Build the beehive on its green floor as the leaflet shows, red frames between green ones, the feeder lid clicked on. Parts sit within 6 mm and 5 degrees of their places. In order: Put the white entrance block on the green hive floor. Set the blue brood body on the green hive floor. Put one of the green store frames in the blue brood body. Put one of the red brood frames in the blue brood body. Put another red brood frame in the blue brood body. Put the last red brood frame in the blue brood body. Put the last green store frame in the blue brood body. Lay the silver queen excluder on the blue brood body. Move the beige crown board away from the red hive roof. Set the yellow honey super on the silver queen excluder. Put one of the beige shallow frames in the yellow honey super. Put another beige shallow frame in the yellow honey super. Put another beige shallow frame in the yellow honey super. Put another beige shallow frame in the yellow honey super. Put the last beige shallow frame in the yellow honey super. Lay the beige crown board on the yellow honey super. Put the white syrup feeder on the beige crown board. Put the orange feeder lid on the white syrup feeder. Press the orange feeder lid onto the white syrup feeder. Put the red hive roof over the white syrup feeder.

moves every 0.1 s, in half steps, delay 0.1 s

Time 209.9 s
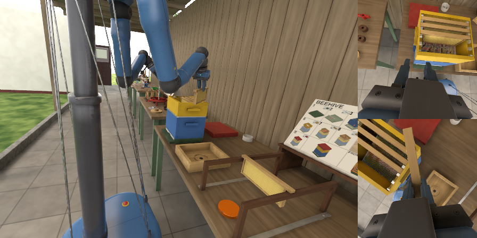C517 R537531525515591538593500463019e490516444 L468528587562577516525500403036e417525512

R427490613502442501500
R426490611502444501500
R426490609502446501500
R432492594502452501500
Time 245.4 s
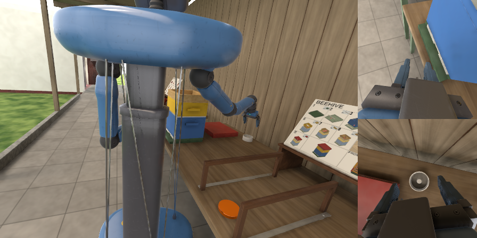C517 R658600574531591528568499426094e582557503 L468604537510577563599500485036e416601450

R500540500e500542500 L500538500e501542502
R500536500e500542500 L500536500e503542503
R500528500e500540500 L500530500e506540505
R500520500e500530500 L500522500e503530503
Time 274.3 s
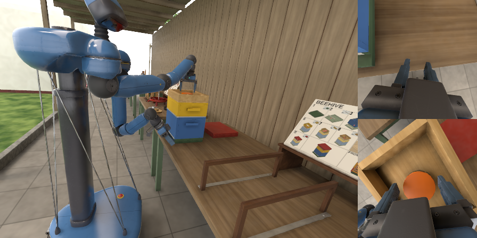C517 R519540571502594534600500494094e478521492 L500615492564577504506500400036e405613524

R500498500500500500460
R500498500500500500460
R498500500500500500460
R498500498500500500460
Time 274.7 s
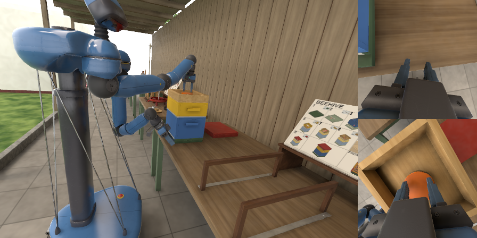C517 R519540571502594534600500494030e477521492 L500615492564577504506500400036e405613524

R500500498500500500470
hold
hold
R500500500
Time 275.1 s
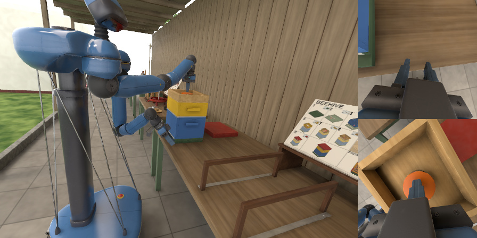C517 R519540571502594534600500494000e478522492 L500615492564577504506500400036e405613524

R500512502
R500524502
R500528500
R500530500
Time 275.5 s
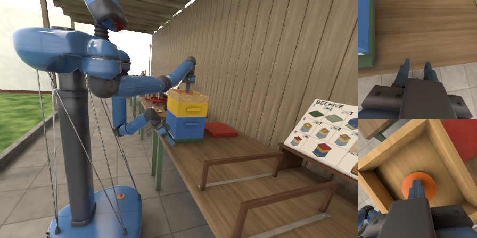C517 R519542571502594535600500494000e478524492 L500615492564577504506500400036e405613524

R500532500
R500530500
hold
hold
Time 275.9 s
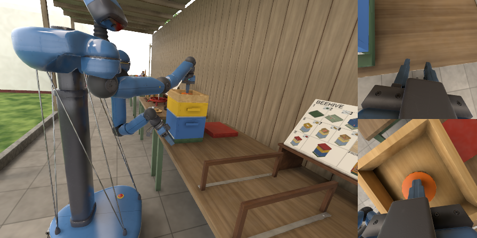C517 R519543571503593536600499494000e478526492 L500615492564577504506500400036e405613524

R500496500 L502500502500500500464
R502462500 L502498502
R512434495502502500500 L504486502500500498500
R522428480508504499500 L508470501504500496500
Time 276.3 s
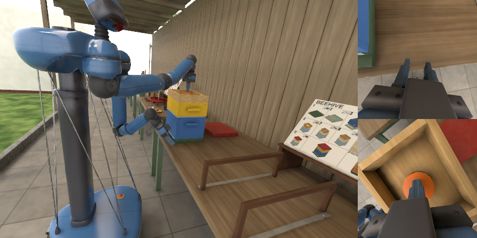C517 R520538571502594535600500493000e478520492 L500614492564577504506500400036e405613524

R551440458518510501500 L520454502507500489500
R579452439526514502500 L533442505507500485500
R594464428530516502500 L543438506507498483500
R596468424532516499500 L545438508509498483500
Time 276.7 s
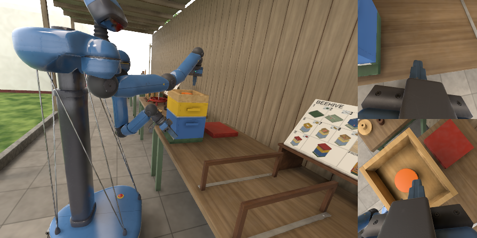C517 R536524559506586551599503484000e488523483 L507602493572569508506504400000e412613520

R592470420532518497500 L545434508509498483500
R590472418530518498500 L547430508507498483500
R591476416530516498500 L551426510507500483500
R593480414530516498500 L555422509507500485500
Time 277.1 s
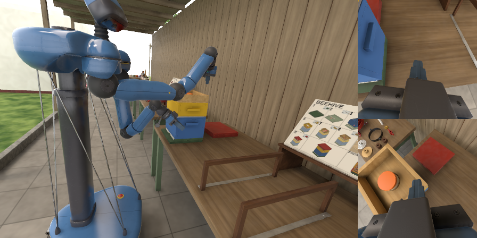C517 R553519543514573566596506473000e498531473 L516589495579561511508509401000e420611516

R589484412528516496500 L559416507505498488500
R589488408528516494500 L561410507503498488500
R585492407526516494500 L563404507503500488500
R580496405524514494500 L565398509503500488500
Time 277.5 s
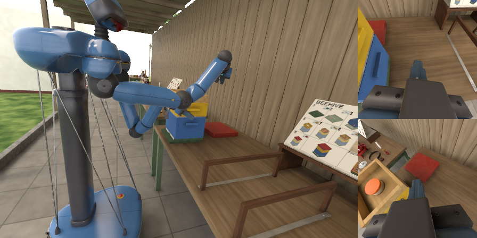C517 R576515520527555579592510462000e508539452 L531567497585551514509512401000e442604507

R575500408522514494500 L567396508501500490500
R571506408520514494500 L569394508501500492500
R561512411516512495500 L569392506
R553516413514510497500 L569392506
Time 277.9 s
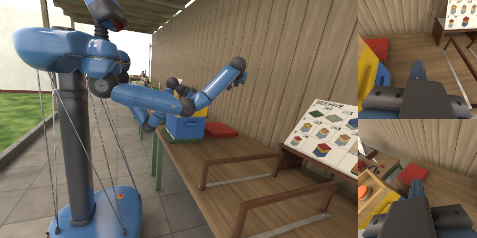C517 R590516502536543583589512456000e511544441 L545546499587547515510512401000e459593503

R546522420512508497500 L569394506500502498500
R538528423510508499500 L569394504500504500500
R530534425508508501500 L569396504500502502500
R524538428506506501500 L569396504500502504500
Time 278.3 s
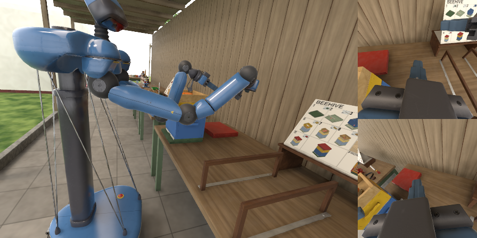C517 R600523482542535584585515450000e512550426 L563520500587547514509512401000e482566501

R514546431504504504500 L569398504499504506500
R507552433504504506500 L571398504499504508500
R499562438503504510500 L573404504499504510500
R493570440501502512500 L572412502497506512500
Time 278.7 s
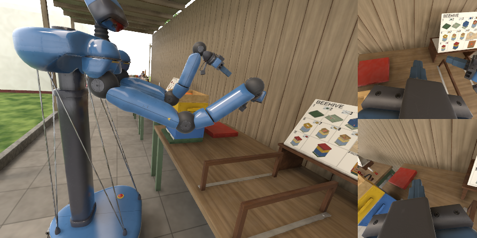C517 R603533468544534583583520448000e510555420 L576500501584552512506512401000e491545502

R486576449501500514500 L566432501495506512500
R479580460501500516500 L558452499495504512500
R475586466499500516500 L550484500497504512500
R476590474499498514500 L542520501497504512500
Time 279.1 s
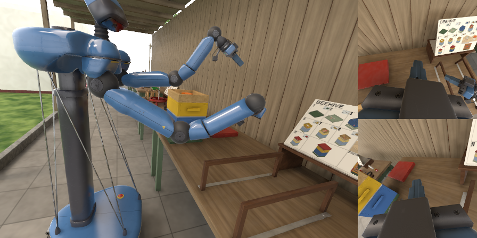C517 R599550458540538583580529448000e506565413 L590486501579561507501510401000e495515506

R481582484501498510500 L530550500497502510500
R489562493500500506500 L518564499
R496536498 L508552499
R498514500 L502524500500502500500
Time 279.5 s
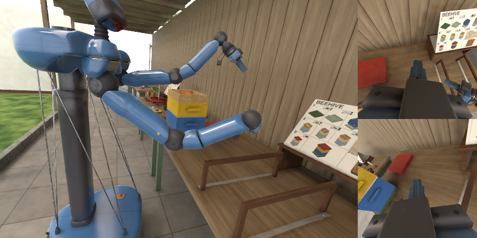C517 R596566455537540584578535449000e501573411 L596497501575566506500509400000e495512508

L498504500
hold
R498498500
hold
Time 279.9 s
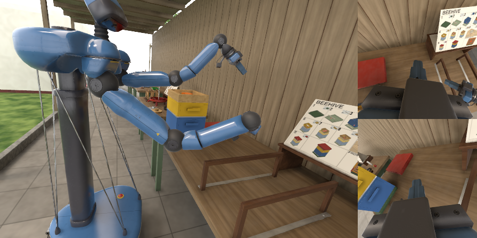C517 R595567455537540584578535449000e500574412 L596498501575566505499509400000e495515508

hold
L500500498
hold
hold
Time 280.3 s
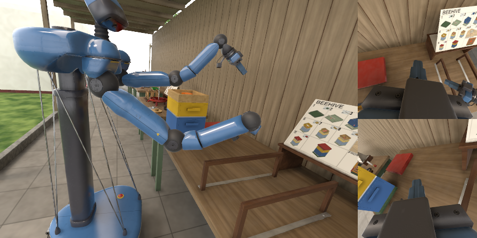C517 R596567455537540584578535449000e500574412 L596499501575566505499509400000e495515508

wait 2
B502501502
B505505505
B510509509
B514513513
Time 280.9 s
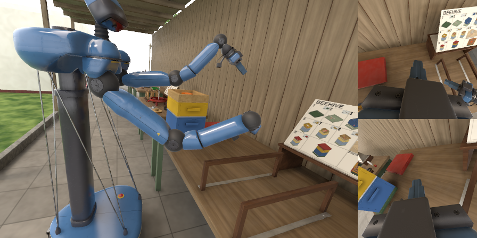C517 R596567456537540584579535449000e501574413 L596498503575566506500509400000e496515510

B517516516
B520519519
B522521522
B524523524
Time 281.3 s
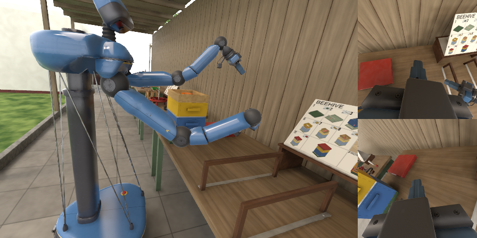C517 R603567478532540586582535454000e512574431 L601499524574566510505509401000e501515527

B526525525
B528527527
B529528528
B529528528
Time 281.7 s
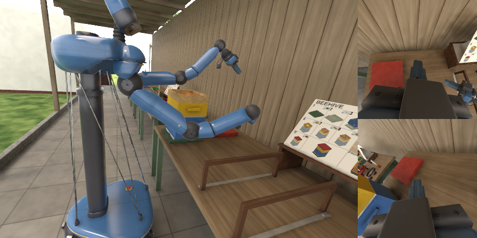C517 R610567504526540588585535460000e521574449 L605498550574566515512509401000e504515544

B529528528
B528528528
B527527527
B525525525
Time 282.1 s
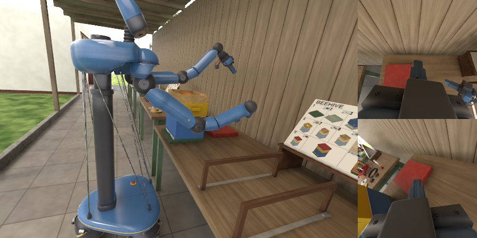C517 R617567538518540590588535467000e533574475 L607499583572566521521509403000e507515568

B524522523
B521520521
B518517518
B515514514
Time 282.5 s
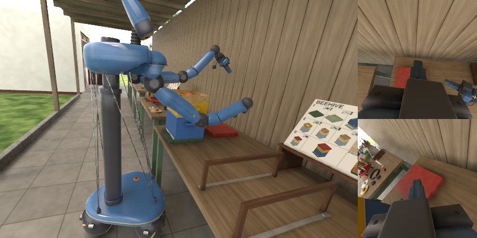C517 R619567566511540591590535473000e540574497 L607499611570566526528509404000e508515588

B511511511
B507507508
B504503504
hold
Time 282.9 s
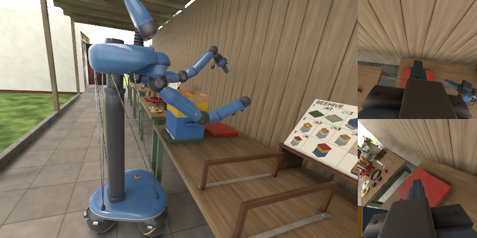C517 R620567580508540591591535477000e544574508 L605499625569566529531509405000e508515598

hold
hold
hold
hold
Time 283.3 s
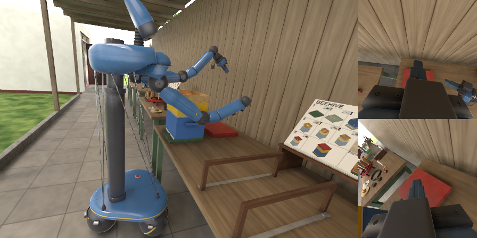C517 R620567580508540591591535477000e544574508 L605498624569566529531509405000e508515598

R498512501500504502500 L489522520494512507500
R496524501497506505500 L476548537488524515500
R495536503494508507500 L468572554482530520500
R495540505494510509500 L464588561480532522500
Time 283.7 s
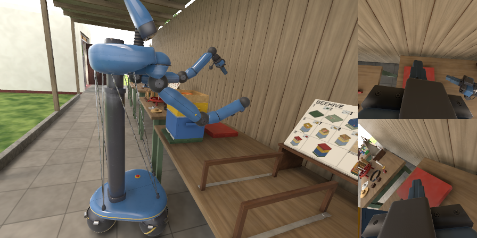C517 R619570580509541591590536474000e542576508 L603504628567571520523506403000e507517604

R493544502495512511500 L464600561482528520500
R494544499495512511500 L463602555483522518500
R493542494495510511500 L467604547485518517500
R493542494495510511500 L471606542486512513500
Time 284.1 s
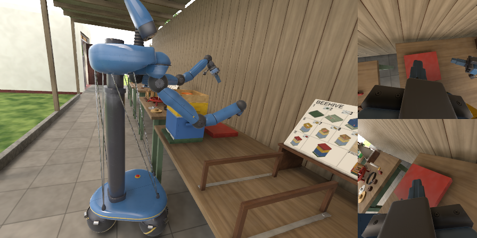C517 R618579581513546588584542465000e538580509 L595525641557582496502494400000e502525618

R495542495495510511500 L472612538489506510500
R495542495493510511500 L475614535490502508500
R495542495495508511500 L480614528493498504500
R494542492495508513500 L481614524493492502500
